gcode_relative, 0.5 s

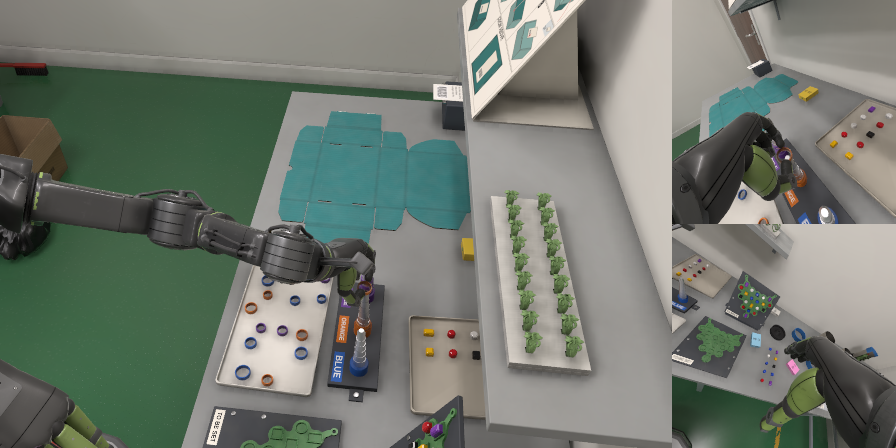R 445 -103 334, 0 0 -100, 100 0 0, 96, tips 15 -12 123, 21 106 124, 4 106 125, -13 107 122, -28 104 102. L 644 360 128, 35 7 -94, -7 -99 -10, 10, tips 17 -28 106, 18 -64 108, 7 -43 69, -10 -41 61, -21 -39 55. Base. Camera 787 -288 913, -21 69 -69, 95 30 1

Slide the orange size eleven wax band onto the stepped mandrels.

T2 G91 G1 X1.8 Y0.9 Z-31.9 A0.0 B0.0 C0.0 S7.7
